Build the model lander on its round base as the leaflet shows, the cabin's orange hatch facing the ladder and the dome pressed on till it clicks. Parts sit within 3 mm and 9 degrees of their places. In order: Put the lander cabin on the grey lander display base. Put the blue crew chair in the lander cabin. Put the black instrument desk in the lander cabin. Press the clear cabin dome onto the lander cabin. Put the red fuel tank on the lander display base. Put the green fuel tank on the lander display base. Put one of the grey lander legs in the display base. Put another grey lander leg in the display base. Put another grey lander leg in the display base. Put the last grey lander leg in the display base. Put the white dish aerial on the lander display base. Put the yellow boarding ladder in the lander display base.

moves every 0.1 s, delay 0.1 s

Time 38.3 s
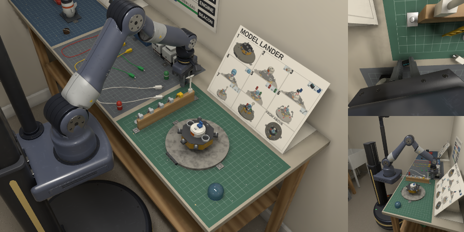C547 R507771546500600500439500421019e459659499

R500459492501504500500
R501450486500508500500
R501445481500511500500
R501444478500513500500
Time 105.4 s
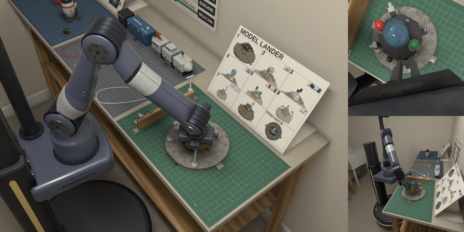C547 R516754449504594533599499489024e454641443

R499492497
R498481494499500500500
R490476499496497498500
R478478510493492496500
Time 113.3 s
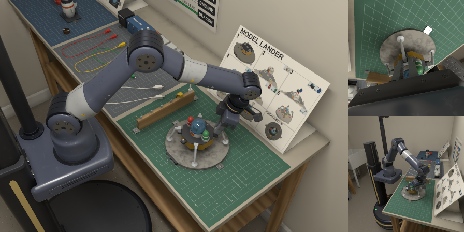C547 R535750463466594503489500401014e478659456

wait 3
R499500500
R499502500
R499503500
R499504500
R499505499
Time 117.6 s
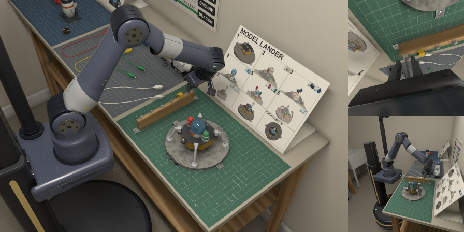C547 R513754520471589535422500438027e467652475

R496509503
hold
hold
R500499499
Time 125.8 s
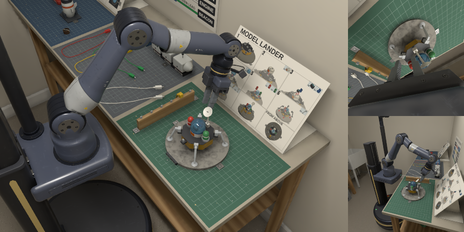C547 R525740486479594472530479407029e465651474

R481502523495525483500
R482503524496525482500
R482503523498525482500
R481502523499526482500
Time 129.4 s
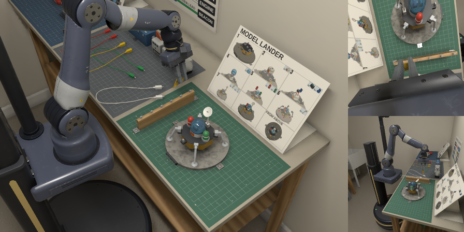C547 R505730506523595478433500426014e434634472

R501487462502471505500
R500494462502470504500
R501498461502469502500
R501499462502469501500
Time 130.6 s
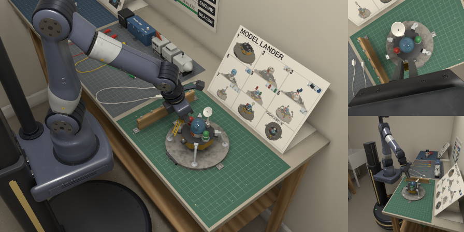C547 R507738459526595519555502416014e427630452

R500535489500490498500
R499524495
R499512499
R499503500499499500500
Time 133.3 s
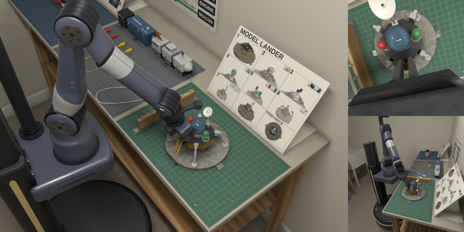C547 R507753456526594520562500422014e438633450

R499505500
R500505500
R500506500
R500508500
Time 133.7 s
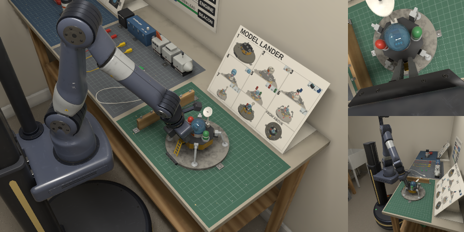C547 R507754456526594520562500422014e439633450

R500500500500500500500
hold
hold
hold
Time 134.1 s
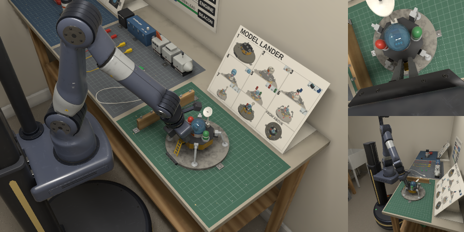C547 R507754456526594520562499422014e439633450

hold
hold
R500500500500500500510
R500500500500500500507
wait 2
R498494499
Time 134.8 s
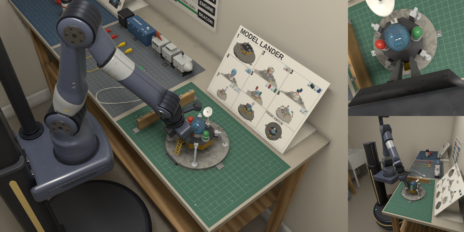C547 R507754456526594520562499422021e439633450

R496486497
R493476495499500499500
R490467495498500497500
R486461498495501495500
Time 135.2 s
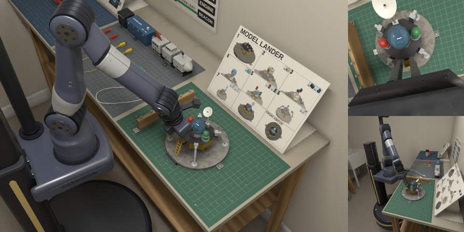C547 R505746455527594519562498422021e428631451

R485461501492502492500
R487465502492502491540
R490474501494502492540
R495485500496501496540
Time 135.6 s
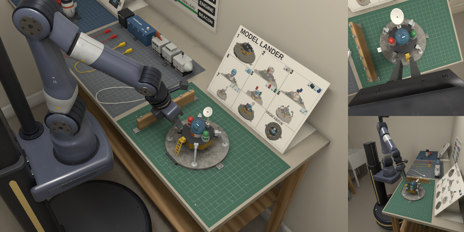C547 R499730455539592509559483421026e406629453

R498494500498500499540
R500499500500500500540
hold
hold
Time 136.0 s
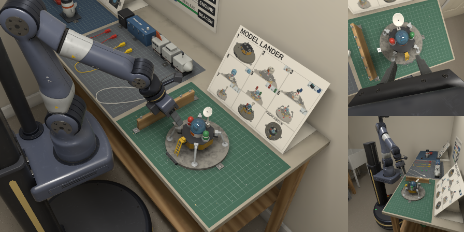C547 R498728455542591507558480421062e403629453

R500500500
hold
hold
hold
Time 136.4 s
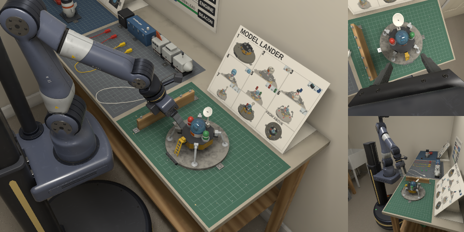C547 R498728455541591507558480421080e403629453

hold
hold
hold
hold
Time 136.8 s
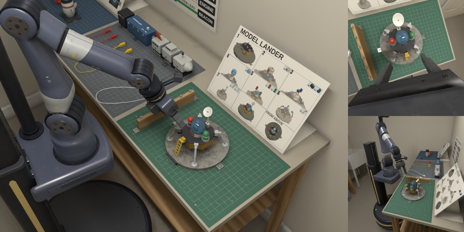C547 R498728455541591507558480421080e403629453

hold
hold
hold
hold
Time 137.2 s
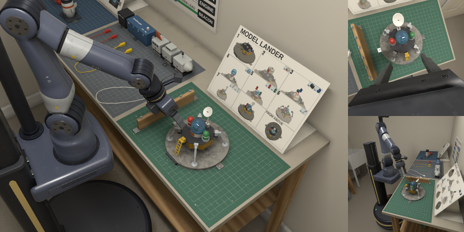C547 R498728455541591507558480421080e403629453

done
